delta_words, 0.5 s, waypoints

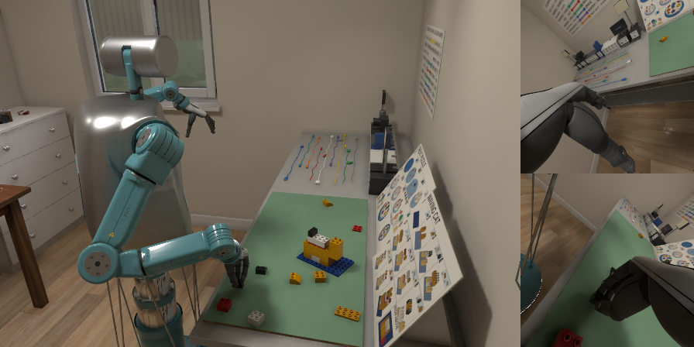R -90 727 942, 0 100 -1, 41 1 91, 10, tips 15 33 124, 24 57 126, 6 59 125. L -283 505 1691, 0 100 0, -90 0 -43, 96, tips 15 12 123, 21 -106 124, 4 -106 125. Base. Camera 781, -1 39 92, 100 3 0

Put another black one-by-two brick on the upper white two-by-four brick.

R right 59 up 29 away 37 cw 28 close 10t503526490i497485494m499489495 L right 0 B500500500
